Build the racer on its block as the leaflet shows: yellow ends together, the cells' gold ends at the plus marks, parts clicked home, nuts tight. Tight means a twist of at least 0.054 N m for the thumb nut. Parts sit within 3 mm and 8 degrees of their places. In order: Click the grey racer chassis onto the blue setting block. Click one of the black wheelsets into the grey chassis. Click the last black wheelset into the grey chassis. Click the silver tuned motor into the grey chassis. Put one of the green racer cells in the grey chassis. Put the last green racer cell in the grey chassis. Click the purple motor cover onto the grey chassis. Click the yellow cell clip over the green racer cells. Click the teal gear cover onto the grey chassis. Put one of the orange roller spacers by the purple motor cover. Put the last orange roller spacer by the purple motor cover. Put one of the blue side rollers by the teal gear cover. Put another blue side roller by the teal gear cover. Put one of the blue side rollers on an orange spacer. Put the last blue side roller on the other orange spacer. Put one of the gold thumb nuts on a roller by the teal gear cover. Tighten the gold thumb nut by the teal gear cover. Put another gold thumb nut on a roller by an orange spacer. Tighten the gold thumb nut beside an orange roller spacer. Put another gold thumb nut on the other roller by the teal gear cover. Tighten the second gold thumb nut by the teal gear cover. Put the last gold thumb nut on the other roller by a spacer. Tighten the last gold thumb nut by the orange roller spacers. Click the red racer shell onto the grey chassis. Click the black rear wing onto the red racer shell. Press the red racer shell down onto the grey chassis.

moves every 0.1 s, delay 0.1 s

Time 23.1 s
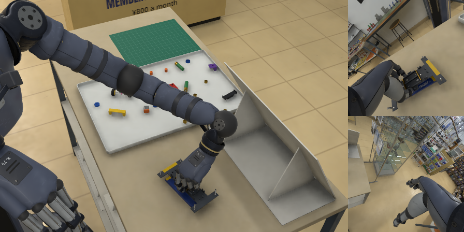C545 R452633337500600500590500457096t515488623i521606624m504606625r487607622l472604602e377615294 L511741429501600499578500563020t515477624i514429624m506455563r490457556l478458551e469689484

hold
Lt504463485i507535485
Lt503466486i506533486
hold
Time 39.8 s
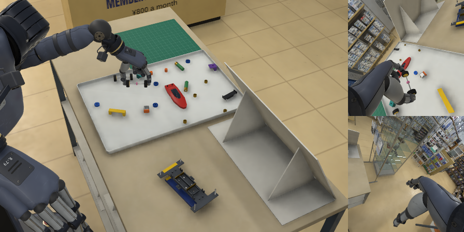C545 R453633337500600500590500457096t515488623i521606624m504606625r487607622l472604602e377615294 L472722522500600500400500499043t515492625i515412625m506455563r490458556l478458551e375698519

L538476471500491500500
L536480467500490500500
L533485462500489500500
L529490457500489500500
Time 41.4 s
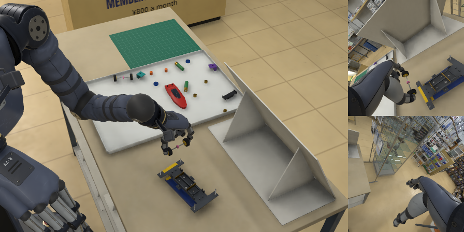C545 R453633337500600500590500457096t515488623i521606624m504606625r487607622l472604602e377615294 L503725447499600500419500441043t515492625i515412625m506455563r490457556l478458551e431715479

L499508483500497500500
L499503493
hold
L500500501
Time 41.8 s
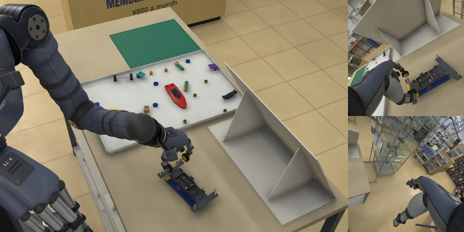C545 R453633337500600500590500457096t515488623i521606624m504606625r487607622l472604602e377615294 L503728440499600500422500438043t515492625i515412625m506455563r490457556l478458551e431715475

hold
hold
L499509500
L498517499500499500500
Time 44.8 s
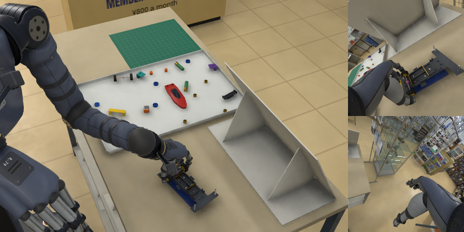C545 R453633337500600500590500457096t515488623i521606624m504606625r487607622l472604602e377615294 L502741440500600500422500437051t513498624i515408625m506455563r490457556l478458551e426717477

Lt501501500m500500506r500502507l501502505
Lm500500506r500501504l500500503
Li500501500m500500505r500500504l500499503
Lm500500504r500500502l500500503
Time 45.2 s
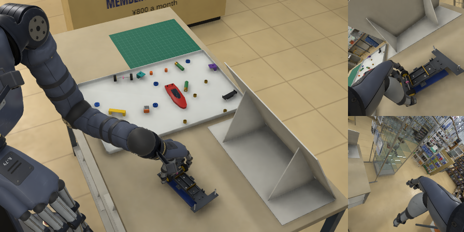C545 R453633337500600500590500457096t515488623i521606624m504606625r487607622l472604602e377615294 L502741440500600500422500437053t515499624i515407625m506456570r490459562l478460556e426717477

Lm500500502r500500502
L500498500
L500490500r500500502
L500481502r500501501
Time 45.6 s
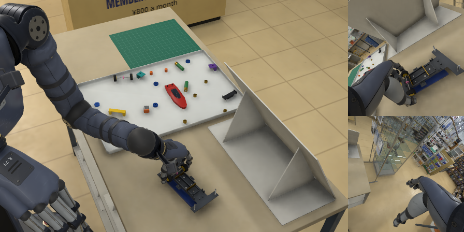C545 R453633337500600500590500457096t515488623i521606624m504606625r487607622l472604602e377615294 L502740440500600500422500437052t515499624i515407625m506456574r490459565l478460559e427716477

L500475512500498500500r500501501l501501501
L500474524500495500500t500496500i500505500
L501482538500492500500t500488500i500513500e503498518
L502493548500490500500t500488500i500513500e498498524
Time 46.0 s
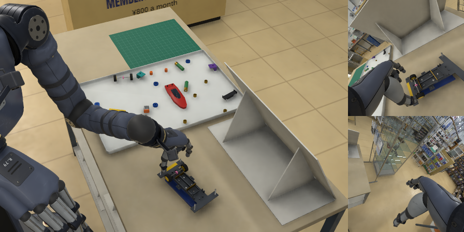C545 R453633336500600500590500457096t515488623i521606624m504606625r487607622l472604602e377615294 L502730447500600500425500433049t515497624i515410625m506456574r490460566l479461560e429716481

L502498554500489500500t500489500i500512500e494498525
L502498554500489500500t500490500i500512500e493498523
L501498553501489500500t500491500i500512500e493497522
L500498552501488500500t500491500i500507500e493496521
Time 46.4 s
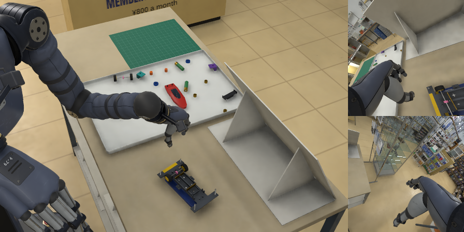C545 R453633337500600500590500457096t515488623i521606624m504606625r487607622l472604602e377615294 L503728470500600499437499422026t515483624i515427625m506456574r490460566l479461560e426715491

L497498552500488500500t500491500i500505500
L492499552500488500500t501497499i501505499
L487501551501488500500t502486496i503518495m500500498r500500498l500499498
L483502550501488500500t500498500i500502500m500500501r499500500l500499500
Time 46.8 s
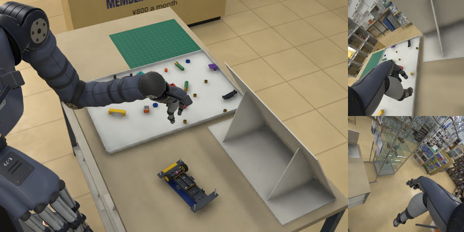C545 R453633337500600500590500457096t515488623i521606624m504606625r487607622l472604602e377615294 L501728492500600499452499412013t515474624i516435625m506456574r490460566l479461560e420714499

L479503548501488500500t501486497i501511497m500500499r500500499l500500499
L476503547500488500500t499504502i498491503m500500501r500500501l500501501e476497516
L474504546500488500500e475496514
L472504544501488500500e474497510
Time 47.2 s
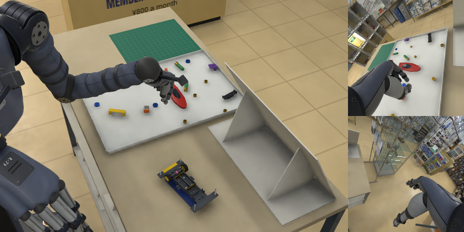C545 R453633337500600500590500457096t515488623i521606624m504606625r487607622l472604602e377615294 L492729513500600499468499405003t516467623i516440624m507456573r490460565l478461559e409712506

L469505542501488500500e472497507
L467505541500488500500i500499500e472496505
L466505540500488501500e472496504
L464506539501488501500e473496502
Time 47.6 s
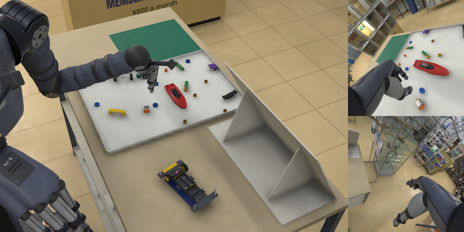C545 R453633337500600500591500457096t515488623i521606624m504606625r487607622l472604602e377615294 L478731532500600499486499401011t515472624i515435626m507456574r490460566l478461559e397711508

L463507538501488500500e472496500
L463507537501489500500e473495499
L464506535500490500500e476494499
L466506531500490500500e479495498
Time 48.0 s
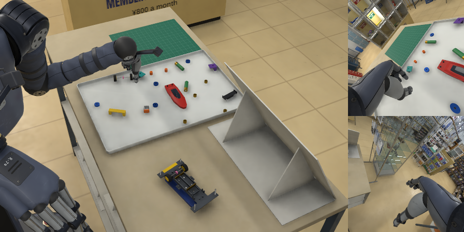C545 R453633337500600500590500457096t515488623i521606624m504606625r487607622l472604602e377615294 L462734548500600500503500400011t515472624i515435626m507456574r490460566l478461559e386709508

L473505524501492500500e485496498
L482504516501495501500e490497499
L491501508500497501500
L497500502500499500500
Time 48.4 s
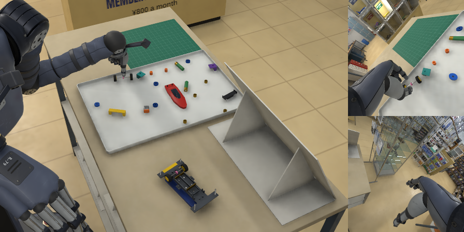C545 R453633337500600500591500457096t515488623i521606624m504606625r487607622l472604602e377615294 L452736558500600500513500401011t515472624i515435626m507456574r490460566l478461559e381707508

L500500500
hold
hold
hold
L500506500
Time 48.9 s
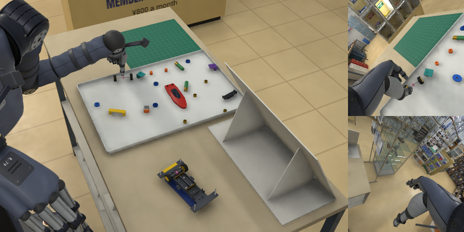C545 R453633337500600500590500457096t515488623i521606624m504606625r487607622l472604602e377615294 L452736558500600500513500401011t515472624i515435626m507456574r490460566l478461559e381708507

L500512500500501500500
L500514500
L500513500
L500512500
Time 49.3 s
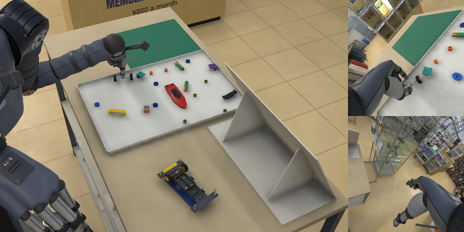C545 R453633337500600500590500457096t515488623i521606624m504606625r487607622l472604602e377615294 L452741558500600500513500401011t515472624i515435626m507456574r490460566l478461559e380708506

L500511500
L500506500
hold
L500500500
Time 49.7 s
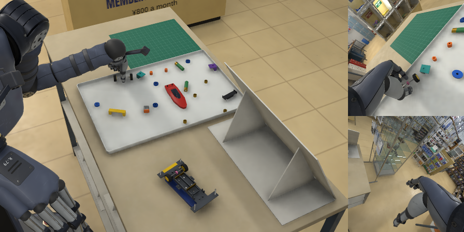C545 R453633337500600500590500457096t515488623i521606624m504606625r487607622l472604602e377615294 L452744558500600500513500401011t515472624i515435626m507456574r490460566l478461559e380709505

Lt500494500i500506500
hold
Li501506500
Lt500495500i501506500
Lt500496500i501506500
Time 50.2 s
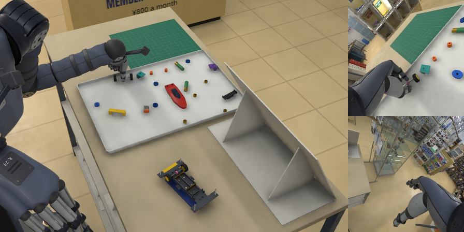C545 R453633337500600500590500457096t515488623i521606624m504606625r487607622l472604602e377615294 L452744558500600500513500401003t515466624i516441626m507456574r490460566l478461559e380709505

Lt500495500i501507500
Lt500496499i500505498
Lt501492497i501509496m500500497r500500497l501499498
Lt501491497
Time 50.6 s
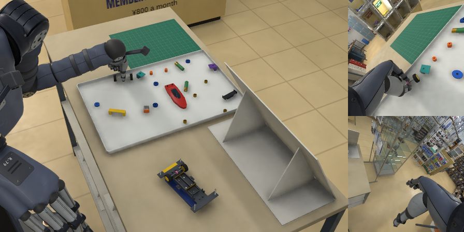C545 R453633337500600500590500457096t515488623i521606624m504606625r487607622l472604602e377615294 L452744558500600500513500401000t515465625i516444626m507456574r490460566l478461559e380709505

Lt501488497i502511497m500500497r500500497l501499497
Lt501489497m500500497r500500497l501500497
Lm500500497
Lm500500497r500500497l500500498
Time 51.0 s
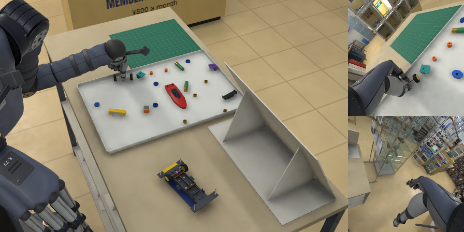C545 R453633337500600500590500457096t515488623i521606624m504606625r487607622l472604602e377615294 L452744558500600500513500401000t515464625i516444626m507456570r490460562l479460556e380709505

L499499498
L498497495m500500497r500499497l500500498
L497498493
L497501492m500500497r500499498l500499498
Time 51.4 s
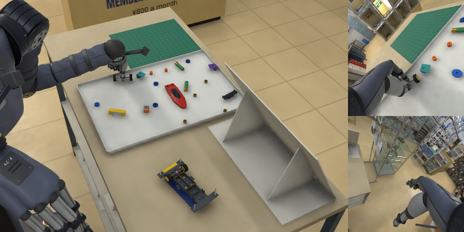C545 R453633337500600500590500457096t515488623i521606624m504606625r487607622l472604602e377615294 L452743556500600500513500401000t515464625i516444627m507456566r490460559l479460553e379709504

L498502493
Lm500499498r500499498
hold
Lm500499499r499499499l500499499
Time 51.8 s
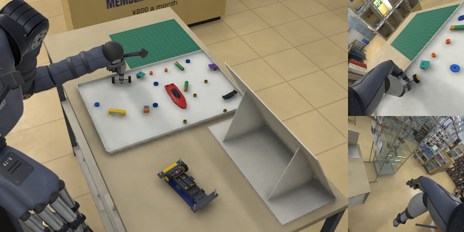C545 R453633337500600500590500457096t515488623i521606624m504606625r487607622l472604602e377615294 L451744554500600500513500401000t515464625i516444627m507455563r490458556l478459552e378709502

hold
L500500500t501495498i501506498r500499500
Lt500501500i500501500r501500500l500501501
Lt500501500i500498500
Lt500502500i500497500
Lt500503500i499496500
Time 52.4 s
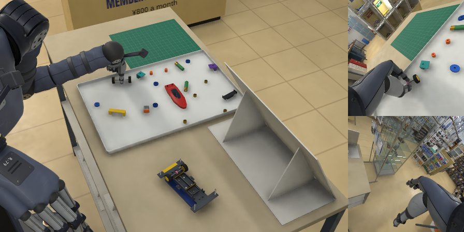C545 R453633337500600500590500457096t515488623i521606624m504606625r487607622l472604602e377615294 L451744554500600500513500401003t515466625i516442627m507455563r491458556l478460552e378709502

Lt500504500i499494500m500501503r500501502l501500502
Lt500502500i499496499m500500504r500503503
Lt501500500i500499499m500501507r499501506l501501505
Lm500500503l500501503
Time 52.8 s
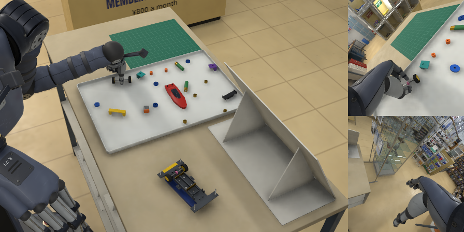C545 R453633337500600500590500457096t515488623i521606624m504606625r487607622l472604602e377615294 L451744554500600500513500401008t515469625i516438626m507455567r491460560l479460555e378709502

Lm500500502r500500503l500500503
Lt500499500m500500502r500500502l500500502
Lr500500502
Lr500500502
Lm499500502r500500502l500500501
hold
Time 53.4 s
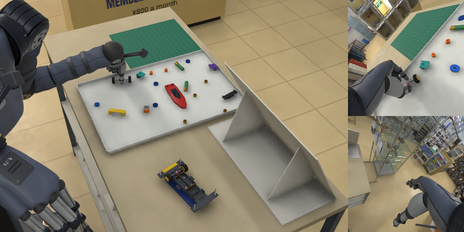C545 R453633337500600500590500457096t515488623i521606624m504606625r487607622l472604602e377615294 L451744554500600500513500401006t515468625i516438626m507456571r490460565l478460558e378709502

L500495500m500500502
L500485500m500500502e499497507
L503475505500505500500t500508500i499493500
L508469514500512500500t500516500i499485500
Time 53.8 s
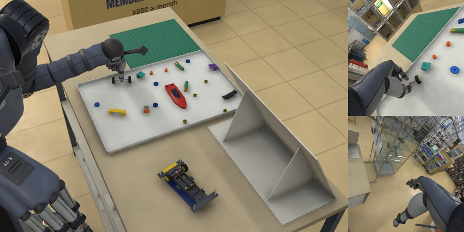C545 R453633337500600500590500457096t515488623i521606624m504606625r487607622l472604602e377615294 L451740554500600500512500401006t515468625i516438626m506456574r490460566l478460559e378708504

L512467523500519500500t500523500i499477500
L515468528500524500500t500526500i500474500
L516471529500527500500t500521499i500480499
L515474528500530500500e493474531
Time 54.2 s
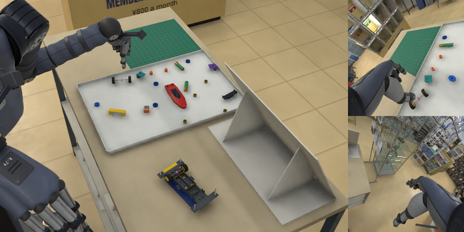C545 R453633337500600500591500457096t515488623i521606624m504606625r487607622l472604602e377615294 L458725566500600500476500403051t515498625i515408626m506456574r490460566l478460559e378700518

L511480520500531500500e487474524
L505490510500532499500i500499500e482478514
L499500500500532499500e477482504
L494509491500532499500
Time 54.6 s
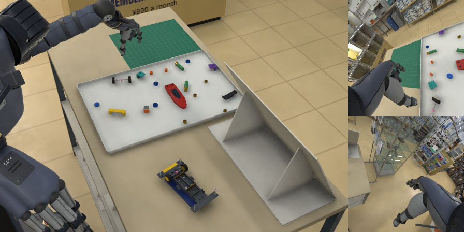C545 R453633337500600500590500457096t515488623i521606624m504606625r487607622l472604602e377615294 L460720571499600500434499425058t515503624i515404625m506456574r490460566l478460559e371690526

L490517483500532499500e478498486
L486523477500532499500e479504480
L485525474500531499500e483507477
L484525474500528500500e485504480
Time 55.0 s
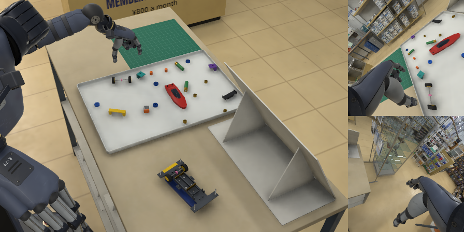C545 R453633337500600500590500457096t515488623i521606624m504606625r487607622l472604602e377615294 L455728562500600501407500463058t515503624i515404625m506456574r490460566l478460559e362690519

L487523477499522500500
L490517483499515500500
L494510490500509500500
L497505495
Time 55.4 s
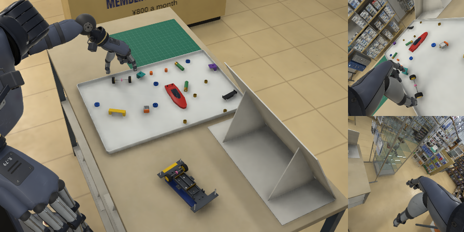C545 R453633337500600500590500457096t515488623i521606624m504606625r487607622l472604602e377615294 L451736555500600500401500487058t515503624i515404625m506456574r490460566l478460559e358689515

hold
hold
hold
L500505500500502500500
L500512500500504500500
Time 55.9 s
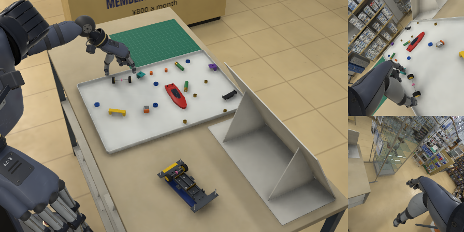C545 R453633337500600500590500457096t515488623i521606624m504606625r487607622l472604602e377615294 L451736554500600500401500487058t515503624i515404625m506456574r490460566l478460559e358689515

L500514500500504500500
L500514500
L500513500500501500500
L500511500
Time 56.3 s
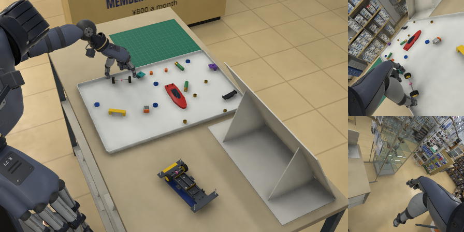C545 R453633337500600500590500457096t515488623i521606624m504606625r487607622l472604602e377615294 L451742554500600500400500492058t515503624i515404625m506456574r490460566l478460559e359691514

L500507500
hold
hold
Lt500494500i500505500
